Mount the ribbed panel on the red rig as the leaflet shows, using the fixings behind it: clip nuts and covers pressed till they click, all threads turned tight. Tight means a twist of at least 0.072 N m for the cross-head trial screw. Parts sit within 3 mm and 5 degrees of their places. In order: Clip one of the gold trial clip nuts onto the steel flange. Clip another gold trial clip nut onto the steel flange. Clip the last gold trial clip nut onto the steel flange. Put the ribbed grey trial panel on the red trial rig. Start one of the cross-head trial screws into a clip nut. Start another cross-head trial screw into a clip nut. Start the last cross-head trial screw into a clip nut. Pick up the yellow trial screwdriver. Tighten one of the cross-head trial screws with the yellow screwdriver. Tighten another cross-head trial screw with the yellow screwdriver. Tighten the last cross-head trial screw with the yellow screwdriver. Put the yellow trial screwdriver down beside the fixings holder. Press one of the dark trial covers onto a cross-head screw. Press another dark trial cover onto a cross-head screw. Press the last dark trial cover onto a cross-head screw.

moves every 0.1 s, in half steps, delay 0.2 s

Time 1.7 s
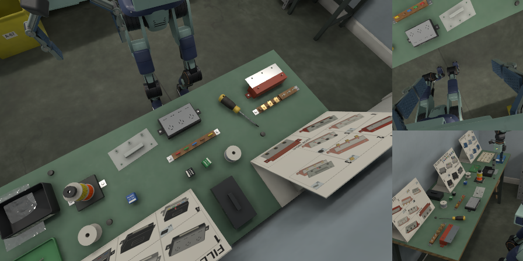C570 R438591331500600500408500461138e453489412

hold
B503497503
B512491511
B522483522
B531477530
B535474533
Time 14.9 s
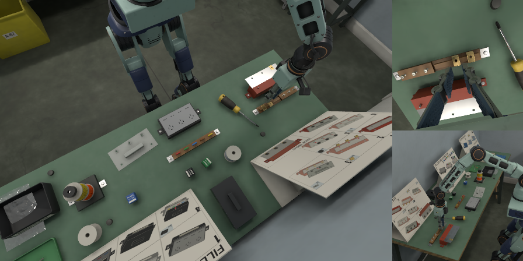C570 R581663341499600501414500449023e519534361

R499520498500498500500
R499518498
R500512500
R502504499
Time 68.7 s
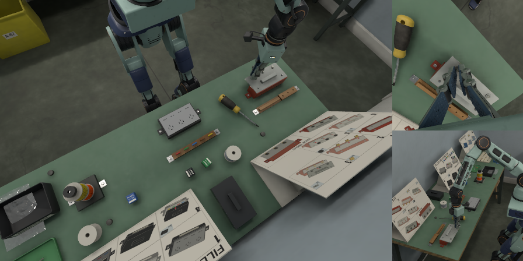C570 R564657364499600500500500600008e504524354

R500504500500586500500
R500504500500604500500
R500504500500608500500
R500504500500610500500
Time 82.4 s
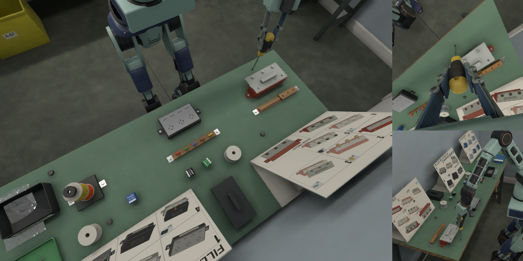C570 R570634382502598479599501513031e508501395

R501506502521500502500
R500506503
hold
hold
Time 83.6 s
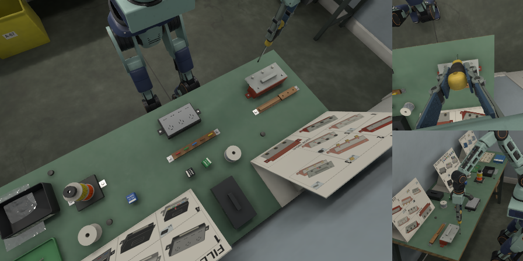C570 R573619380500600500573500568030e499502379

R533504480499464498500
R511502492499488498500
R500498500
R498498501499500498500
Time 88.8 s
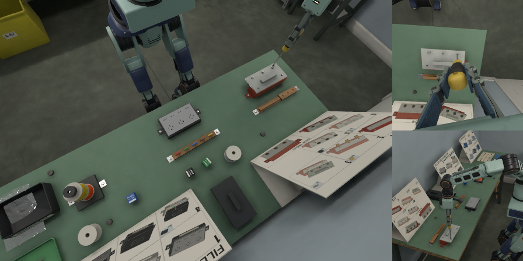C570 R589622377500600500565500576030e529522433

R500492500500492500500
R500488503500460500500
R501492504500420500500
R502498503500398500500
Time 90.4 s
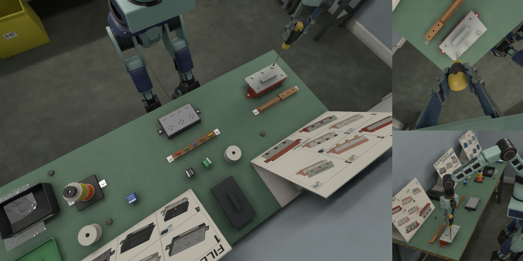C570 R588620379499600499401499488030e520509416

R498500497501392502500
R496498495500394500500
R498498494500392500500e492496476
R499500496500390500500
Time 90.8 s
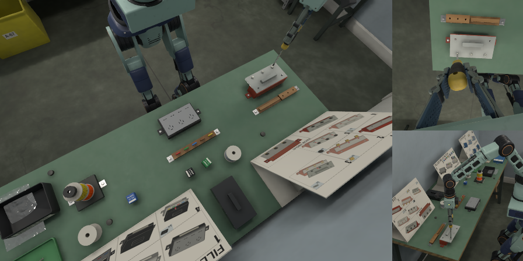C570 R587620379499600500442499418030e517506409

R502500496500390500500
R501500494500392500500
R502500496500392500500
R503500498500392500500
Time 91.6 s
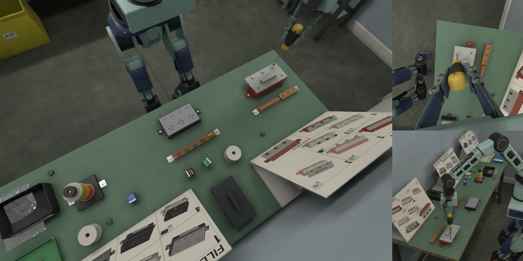C570 R587620377499600500581500441030e514506396

R503500500500392500500
R504500502500392500500
R505500504500392500500
R502500503500424500500
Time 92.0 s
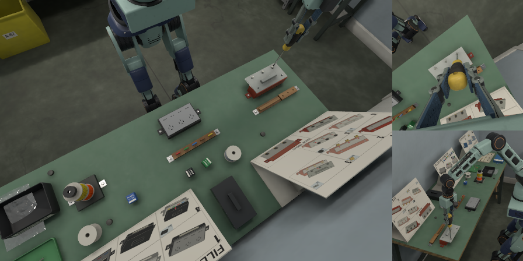C570 R589620377499600499598501520030e513507391

R500498500500468500500
hold
hold
R500504500
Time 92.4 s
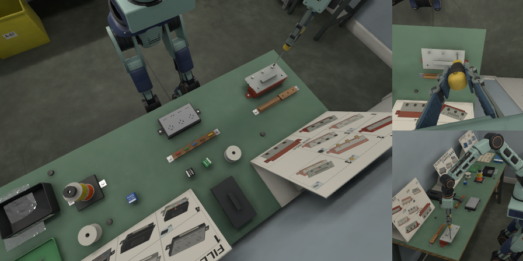C570 R589620377500600499566501575030e513508386

R500508500502500499500
R500512500
R499510498500506500500
R499506498500546500500e506498518
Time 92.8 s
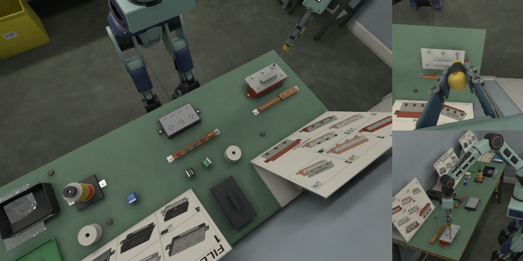C570 R589621377500600500565500576030e513508386

R496506498500588500500
R494506499500606500500
R496506501500612500500
R496506501500610500500
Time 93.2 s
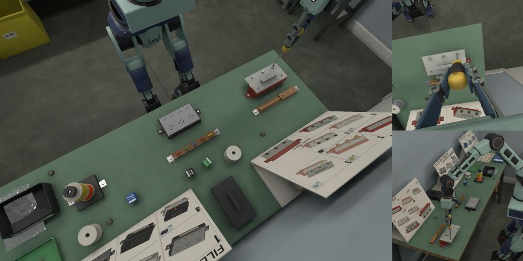C570 R589622377500600500586500551030e514508389

R495506504500612500500
R495506504500610500500
R496506505500612500500e509500536
R498506504500612500500
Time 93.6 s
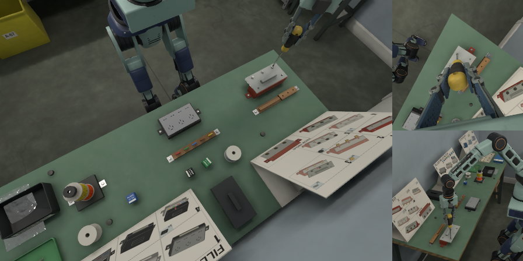C570 R587622377500600500595500470030e514506395

R498506504500612500500
R498506504500612500500
R499506506500612500500
R499506506500612500500e510504537
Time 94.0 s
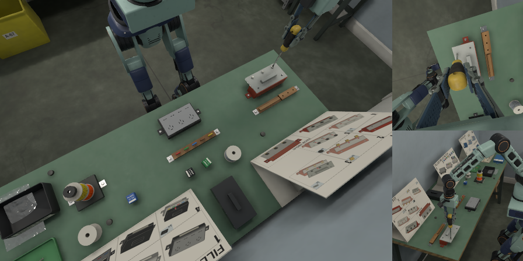C570 R587622377499600500541500409030e516506402

R500506507500612500500
R502506506500612500500
R504506505500612500500
R502506503500612500500
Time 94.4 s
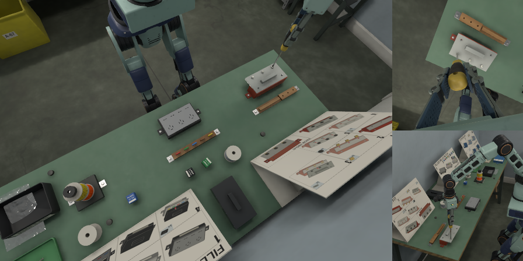C570 R587622378500600500460500408030e518507409

R504506502500612500500
R504506502500610500500e515516536
R504508502500612500500
R506508501500612500500
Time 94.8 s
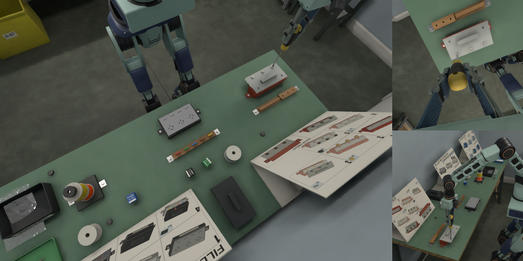C570 R588622379499600500405499469030e520509415

R504508499500612500500
R504508499500612500500
R503508498500610500500
R503508498500612500500e518526537
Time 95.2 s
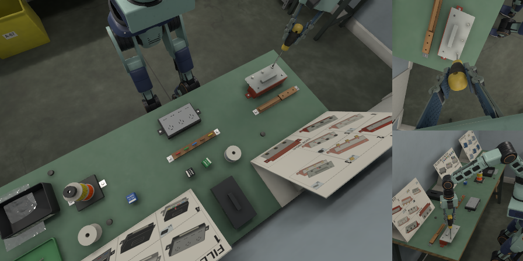C570 R589622379500600500413499550030e523512421

R502508496498612501500
R500508497498612501500
R499508496498610501500
R498508497500612500500
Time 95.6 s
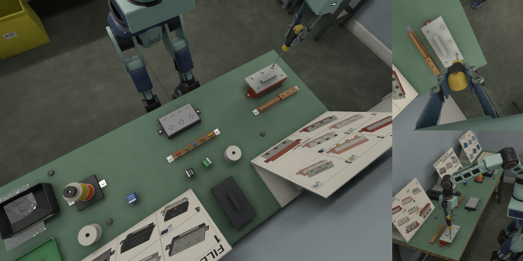C570 R589622378500600500480500598030e526517428

R498508497498604501500
R499508498498564501500
R500508500500522500500
hold
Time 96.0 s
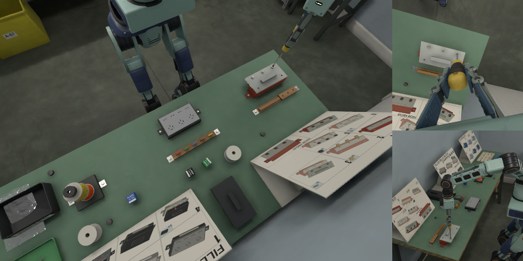C570 R589622377500600500557500582030e528521433

hold
R501498502498496501500
R501490502498486501500
R501490504500448500500e494490495
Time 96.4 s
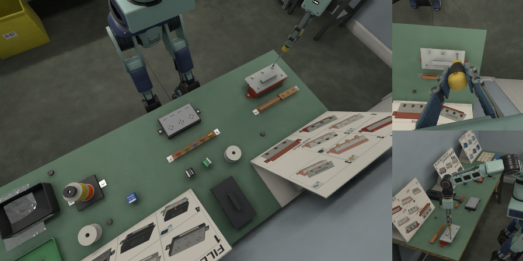C570 R589622377500600500564500577030e529522434

R501494504502410499500
R501498504500394500500
R501498504500394500500
R500500507500392500500
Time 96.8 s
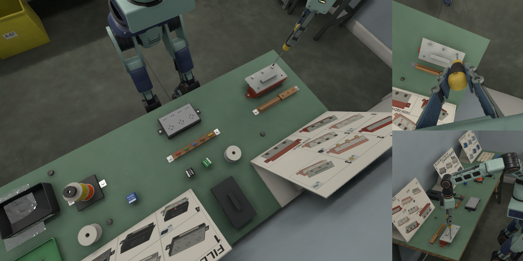C570 R589621378500600500530500595030e527520432

R499500506500392500500
R496498505500392500500
R495498504500392500500e488480477
R494500502502390499500
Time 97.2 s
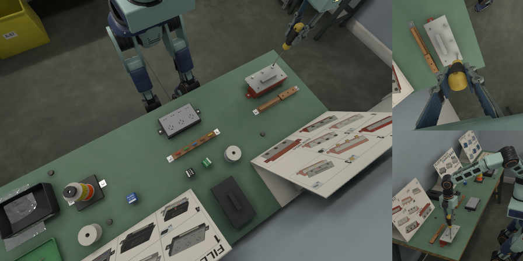C570 R589621379499600500460500592030e524514426

R494500502501392502500
R496498501500394500500
R496498501500392500500
R494500499500392500500
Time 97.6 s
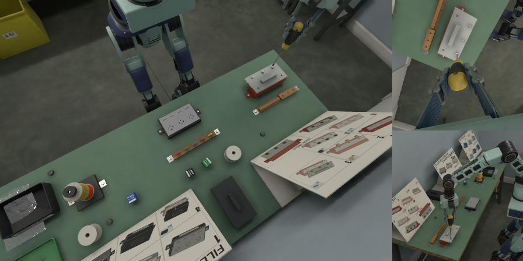C570 R588621379499600500403499523030e521510420

R495500496500392500500e491492474
R495500496501390502500
R496500498501394502500
R498498494500390500500
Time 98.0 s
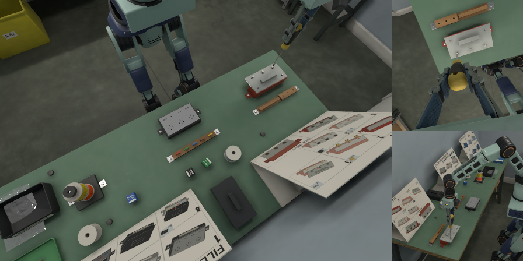C570 R587621379500600499418499443030e518507414

R498498494502392499500
R501500494500392500500
R501500494500392500500
R502500496500390500500e496500475
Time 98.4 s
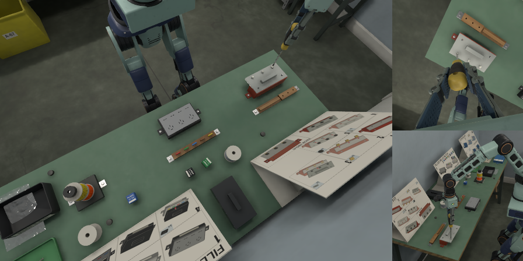C570 R586620378499600500487500401030e516506406

R504500495500390500500
R505500496500390500500
R505500496500392500500
R505498496500392500500
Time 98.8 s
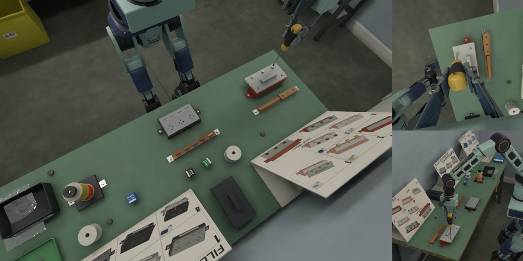C570 R587621377499600500564500423030e515506400

R506500498500392500500
R506500501500390500500
R505500504502392499500e498504477
R505498504502390499500
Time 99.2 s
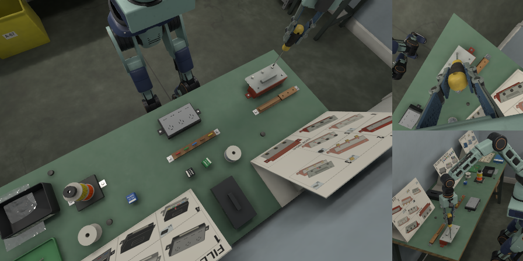C570 R588621377499600499600501496030e514507393

R504500502500398500500
R503500500500436500500
hold
hold
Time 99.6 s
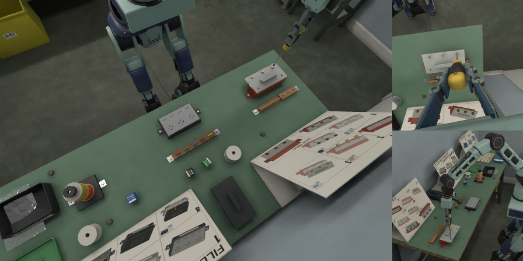C570 R589621377500600500572501570030e513508388

R500500500500500500500
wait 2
R498502501
R498506501500498500500
R500510500
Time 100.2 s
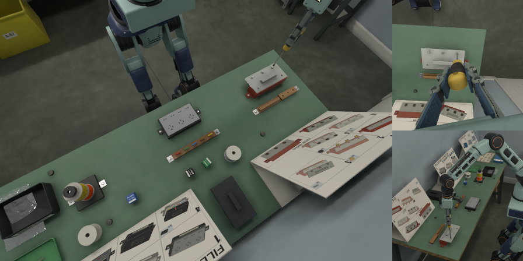C570 R589621377500600500565500576030e513508387

R499510498500506500500
R499506498500544500500
R496506498500584500500
R496506498500604500500
